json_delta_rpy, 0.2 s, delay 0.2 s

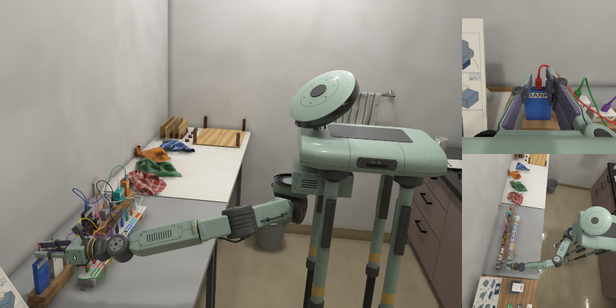R 966 397 992, 99 0 -16, 0 -100 0, 25. Base. Camera 280 1556 1734, 10 -94 -31, -99 -12 4

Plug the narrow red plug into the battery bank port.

{"arm": {"position": {"x": -15.4, "y": 0.0, "z": 2.9}}}
